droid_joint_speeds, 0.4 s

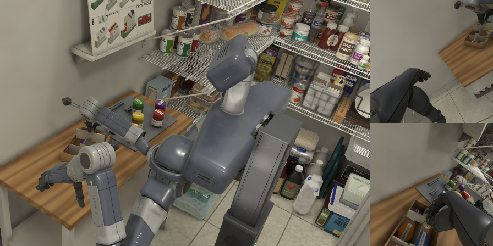R joints -55 62 56 61 -88 -84 80, 597 -76 106, 19 -4 -98, 30 -95 10, 0, tips 14 38 124, 23 51 125, 6 53 125, -10 43 56, -22 42 51. L joints -90 -60 136 131 75 -109 18, 331 344 241, 0 0 -100, -100 0 0, 96, tips 15 12 123, 21 -106 124, 4 -106 125, -13 -107 122, -28 -104 102. Torso joints 592. Base. Camera -225 932 1070, 32 -77 -56, -85 -49 18

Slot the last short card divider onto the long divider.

[0.05, 0.01, 0.00, -0.14, -0.05, -0.07, 0.21, 1.00, 0.000, 0.000, 0.000, 0.000, 0.000, 0.000, 0.000, 0.000, 0.000, 0.000, 0.000, 0.000, 0.000, 0.000, 0.000, 0.00, 0.00, 0.00, 0.00, 0.00, 0.00, 0.00, 0.00, 0.000, 0.000, 0.000, 0.000, 0.000, 0.000, 0.000, 0.000, 0.000, 0.000, 0.000, 0.000, 0.000, 0.000, 0.000, 0.001, 0.000, 0.000, 0.000]
